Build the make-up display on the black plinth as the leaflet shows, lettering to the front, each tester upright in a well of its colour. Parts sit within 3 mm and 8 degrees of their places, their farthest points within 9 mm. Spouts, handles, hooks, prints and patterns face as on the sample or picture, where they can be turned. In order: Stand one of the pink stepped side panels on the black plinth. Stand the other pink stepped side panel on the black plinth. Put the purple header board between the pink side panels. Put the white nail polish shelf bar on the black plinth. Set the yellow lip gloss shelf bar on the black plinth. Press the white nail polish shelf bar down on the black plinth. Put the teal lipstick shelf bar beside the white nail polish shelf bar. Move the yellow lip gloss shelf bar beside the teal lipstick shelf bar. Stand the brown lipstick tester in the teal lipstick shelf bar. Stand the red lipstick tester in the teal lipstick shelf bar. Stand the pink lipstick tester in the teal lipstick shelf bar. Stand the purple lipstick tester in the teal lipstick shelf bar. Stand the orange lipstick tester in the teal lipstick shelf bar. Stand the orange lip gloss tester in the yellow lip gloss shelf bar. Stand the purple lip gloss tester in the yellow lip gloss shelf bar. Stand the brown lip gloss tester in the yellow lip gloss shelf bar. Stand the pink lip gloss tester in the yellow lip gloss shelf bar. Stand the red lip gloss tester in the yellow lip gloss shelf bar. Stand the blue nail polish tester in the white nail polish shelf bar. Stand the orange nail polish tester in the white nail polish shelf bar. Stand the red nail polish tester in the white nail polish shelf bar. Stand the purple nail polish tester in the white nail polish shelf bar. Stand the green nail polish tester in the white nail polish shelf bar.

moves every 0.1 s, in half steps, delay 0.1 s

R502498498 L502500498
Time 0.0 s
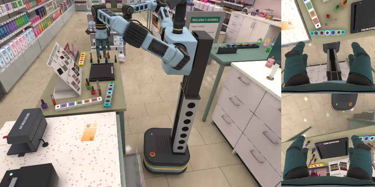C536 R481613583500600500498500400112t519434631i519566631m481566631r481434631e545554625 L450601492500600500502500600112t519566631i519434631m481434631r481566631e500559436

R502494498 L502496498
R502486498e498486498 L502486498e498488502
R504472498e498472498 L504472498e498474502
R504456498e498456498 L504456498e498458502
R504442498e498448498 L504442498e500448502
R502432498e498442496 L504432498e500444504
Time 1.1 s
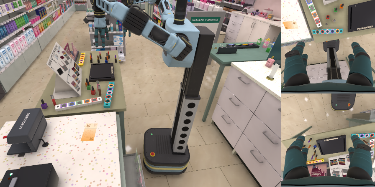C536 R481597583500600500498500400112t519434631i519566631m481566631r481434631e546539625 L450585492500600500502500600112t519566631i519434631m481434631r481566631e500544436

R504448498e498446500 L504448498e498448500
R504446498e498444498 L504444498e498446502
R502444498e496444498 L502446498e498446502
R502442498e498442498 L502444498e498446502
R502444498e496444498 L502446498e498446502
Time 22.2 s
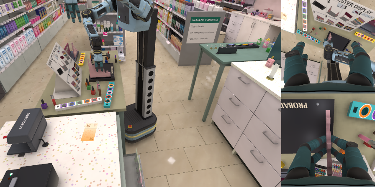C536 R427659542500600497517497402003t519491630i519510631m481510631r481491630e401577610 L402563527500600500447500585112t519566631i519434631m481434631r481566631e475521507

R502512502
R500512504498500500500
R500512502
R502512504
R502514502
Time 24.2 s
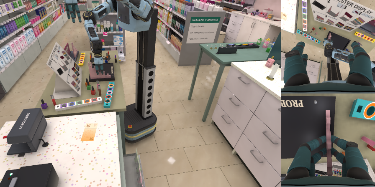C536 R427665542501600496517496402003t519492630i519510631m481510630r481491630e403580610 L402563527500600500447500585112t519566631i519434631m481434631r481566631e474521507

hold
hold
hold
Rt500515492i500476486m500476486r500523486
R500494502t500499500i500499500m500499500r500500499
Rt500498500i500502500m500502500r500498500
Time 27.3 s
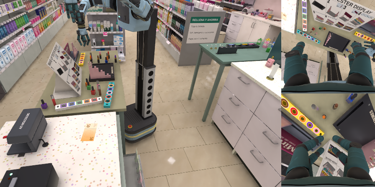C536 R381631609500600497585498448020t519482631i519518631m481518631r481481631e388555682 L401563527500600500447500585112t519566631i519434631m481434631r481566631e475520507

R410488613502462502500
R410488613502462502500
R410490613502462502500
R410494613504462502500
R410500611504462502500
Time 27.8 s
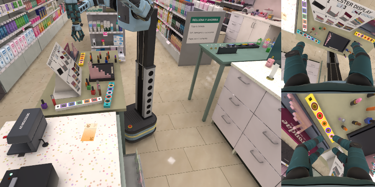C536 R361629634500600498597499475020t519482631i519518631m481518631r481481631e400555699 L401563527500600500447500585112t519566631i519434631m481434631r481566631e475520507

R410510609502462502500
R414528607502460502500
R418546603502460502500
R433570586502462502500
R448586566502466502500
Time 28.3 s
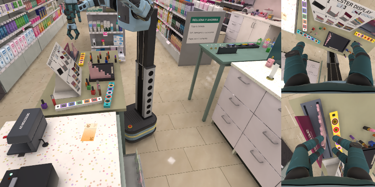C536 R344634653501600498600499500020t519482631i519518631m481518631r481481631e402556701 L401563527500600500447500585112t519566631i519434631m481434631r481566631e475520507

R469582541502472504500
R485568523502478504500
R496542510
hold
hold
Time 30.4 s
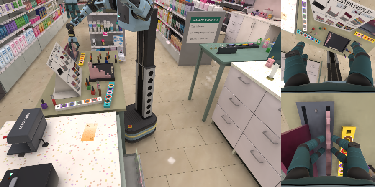C536 R338665660500600500599500517012t519486631i519514631m481514631r481484631e394566690 L401563527500600500447500585112t519566631i519434631m481434631r481566631e475520507

Ri500495500r500504500
Rt500499500i500501500m500501500r500504500
Ri500501500m500501500r500504501
Rt500507497i500489496m500490496r500508497
Rt500520490i500471484m500471484r500525485
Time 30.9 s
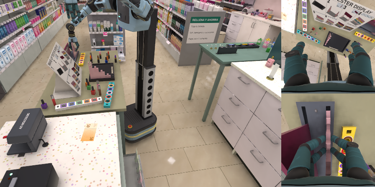C536 R338665660500600500599500517009t519488631i519513632m481513631r481488631e394566690 L401563527500600500447500585112t519566631i519434631m481434631r481566631e475520507

Rt500529482i500459469m500459469r500538470
Rt500531480i500457465m500457465r500540466
Rt500530480
Ri500458465
R504496498r500539467
R506494496
hold
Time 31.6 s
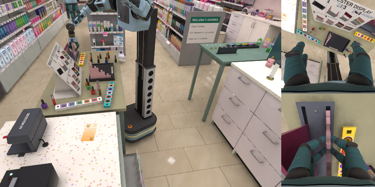C536 R338666660500600500599500517003t519491630i519510631m481510631r481491630e394566690 L401563527500600500447500585112t519566631i519434631m481434631r481566631e475520507

hold
hold
R504480498
R504458498
R506424498500512500500
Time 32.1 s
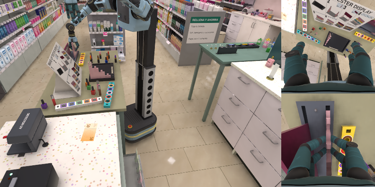C536 R339664660500600500599500517003t519491630i519510631m481510631r481491630e394565691 L401563527500600500447500585112t519566631i519434631m481434631r481566631e475520507

R510398496500526500500
R522380487500538500500
R535374477498544500500
R559384462498548500500
R578402449500550500500
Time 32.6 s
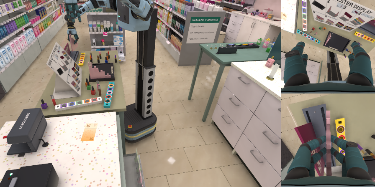C536 R343641657499600500600501493003t519491630i519510631m481510631r481491630e401558701 L401563527500600500447500585112t519566631i519434631m481434631r481566631e475520507

R596432435500550498500
R608460426500550498500
R615482422498550498500
R619496420498552498500
R621504420498552498500
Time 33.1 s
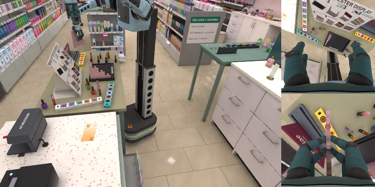C536 R361632644499600500593501462003t519491630i519510631m481510631r481491630e405557704 L401563527500600500447500585112t519566631i519434631m481434631r481566631e475520507

R621506418498550496500e475502479
R621506418498550496500e469502469
R621506418498550498500e461502459
R621506420498550498500
R621508420498550498500
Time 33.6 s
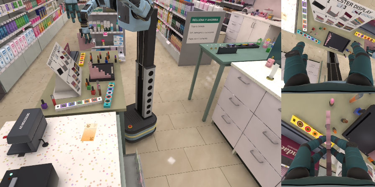C536 R385634627499600500573500432003t519491630i519510631m481510631r481491630e401558701 L401563527500600500447500585112t519566631i519434631m481434631r481566631e474520507

R621514420498550498500
R619524422498550498500
R612546426498550496500
R600568435498550496500
R578590447498548496500e471558407
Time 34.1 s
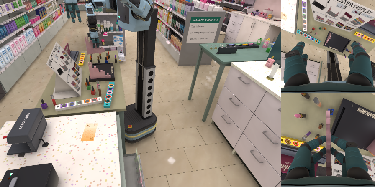C536 R409641610500600500542500409003t519491630i519510631m481510631r481491630e388564681 L401563527500600500447500585112t519566631i519434631m481434631r481566631e474520507

R557600464498546498500e485560424
R537590479498538498500t500529481i500457464m500458465r500539468
R522572491498528500500
R512544498498516500500
hold
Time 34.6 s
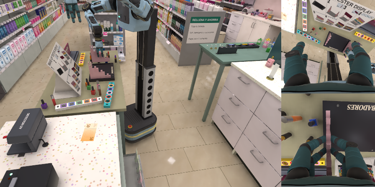C536 R416657605500600499519499402003t519491630i519510631m481510631r481491630e387573671 L401563527500600500447500585112t519566631i519434631m481434631r481566631e474520507

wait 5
R502500502
hold
hold
hold
R502500500
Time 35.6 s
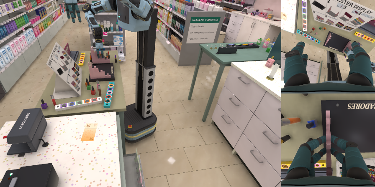C536 R416659606500600499517499402003t519491630i519510631m481510631r481491630e387574670 L401563527500600500447500585112t519566631i519434631m481434631r481566631e474520507

R502504500
R502508502
R502512502498500500500
R502512502
R502512500
R502512500
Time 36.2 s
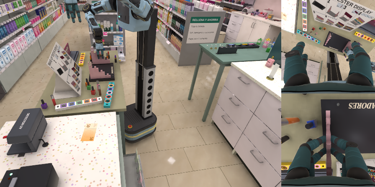C536 R416661606500600498517498402003t519491630i519510631m481510631r481491630e387575670 L401563527500600500447500585112t519566631i519434631m481434631r481566631e474520507

R504514500
R502514502
R502516502
R502518502
R502520502
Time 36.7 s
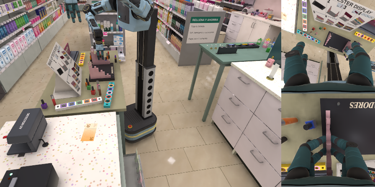C536 R416663606500600498517498402003t519491630i519510631m481510631r481491630e387576670 L401563527500600500447500585112t519566631i519434631m481434631r481566631e474520507

R502520502
R502522502
R502524502
R502524502
R502522502
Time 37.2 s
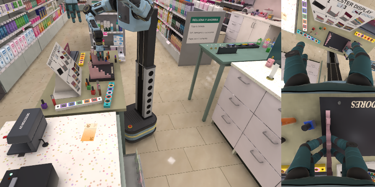C536 R416665605500600498518498402003t519491630i519510631m481510631r481491630e388577670 L402563527500600500447500585112t519566631i519434631m481434631r481566631e474520507

R502518502
R502514502
R502510502
R502506502
R502502502
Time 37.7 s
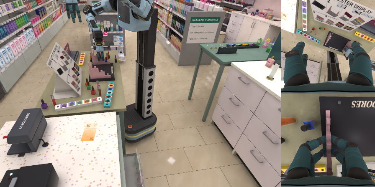C536 R416666605500600497518497402003t519491630i519510631m481510631r481491630e388577669 L402563527500600500447500585112t519566631i519434631m481434631r481566631e474520507

R502498502
hold
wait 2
Rt500523487i500465476m500465476r500532478
R502498502t500508496i500487494m500487494r500512494
Rt500499500i500501500m500501500r500499500
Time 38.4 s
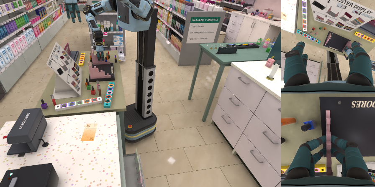C536 R416666606500600498517498402003t519491630i519510631m481510631r481491630e388577670 L401563527500600500447500585112t519566631i519434631m481434631r481566631e474520507

Rt500497500i500503500m500503500r500497500
Rt500495500i500505500m500505500r500495500
R502496500t500493500i500506499m500506499r500493500
R502482500t500494501i500506500m500506500
R502462500t500495501i500505500m500505500r500494501
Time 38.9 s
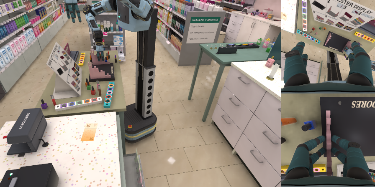C536 R416665606500600498517498402016t519484630i519516631m481516631r481485630e388577670 L401563527500600500447500585112t519566631i519434631m481434631r481566631e474520507

R504432500500502500500t500497501e492466510
R502406498500506500500
R500386492500520500500
R494376488502534500500t500499500
R482372489502544498500
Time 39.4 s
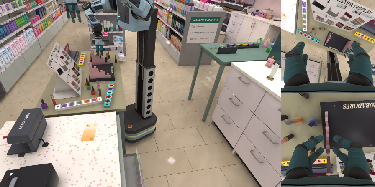C536 R416649605500600497511497401023t519481631i519520631m481520631r481480631e387571673 L401563527500600500447500585112t519566631i519434631m481434631r481566631e474520507

R470372493502546498500
R450380502502548498500
R430394510502548500500
R409416521502550500500
R393438532502550500500e522468555
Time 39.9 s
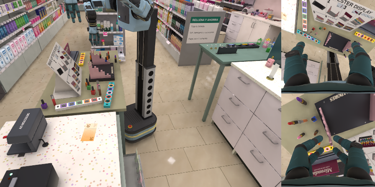C536 R406625605500600498479498402024t519480631i519520631m481520631r481480631e387561678 L401563527500600500447500585112t519566631i519434631m481434631r481566631e474520507

R381462540502550498500e524474553
R377480544502548500500
R375494544502548500500
R375504544502548502500
R375514544502550502500
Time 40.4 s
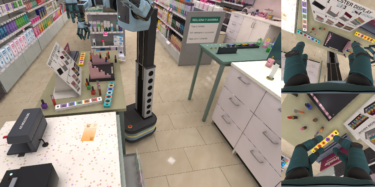C536 R382619613501600499447500415024t519480631i519520631m481520631r481480631e392557688 L401563527500600500447500585112t519566631i519434631m481434631r481566631e474520507

R377522544502550502500
R377530542502550502500
R379538540502548502500
R381544540500548502500
R383550538500548502500
